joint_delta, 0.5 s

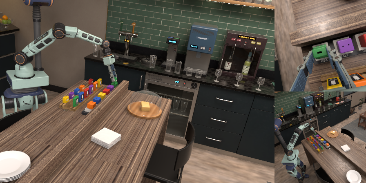R joints -47 44 30 70 -37 55 45, 370 602 117, 28 23 -93, 63 -78 0, 39. Torso joints 450. Base. Camera 2030 -442 842, -73 57 -39, 57 81 12

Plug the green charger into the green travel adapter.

R502496501497508510497491 B500500500
